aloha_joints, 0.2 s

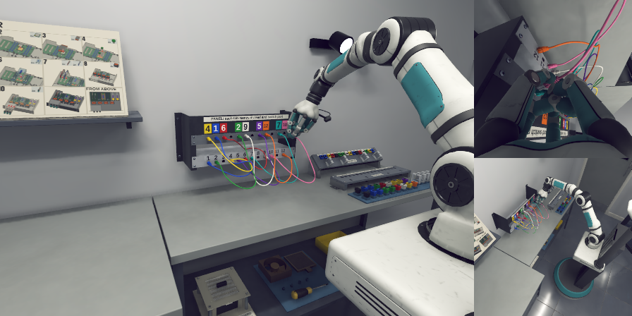R joints 20 40 64 25 71 -134, 740 -138 1120, 23 33 -91, -33 91 25, 7, tips 0 -7 144, -14 4 114, 5 10 148, -9 13 151, 21 7 89. Torso joints 703. Base. Camera -106 509 1308, 88 -40 -27, -41 -91 2
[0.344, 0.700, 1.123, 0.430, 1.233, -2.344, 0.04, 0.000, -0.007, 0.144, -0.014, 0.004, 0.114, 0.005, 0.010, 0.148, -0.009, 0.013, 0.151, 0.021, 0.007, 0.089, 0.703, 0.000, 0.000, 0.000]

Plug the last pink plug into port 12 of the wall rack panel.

[0.339, 0.723, 1.087, 0.431, 1.243, -2.336, 0.00, 0.000, 0.006, 0.136, -0.019, 0.006, 0.107, -0.002, -0.004, 0.140, -0.002, 0.003, 0.144, 0.020, 0.006, 0.093, 0.703, 0.000, 0.000, 0.000]
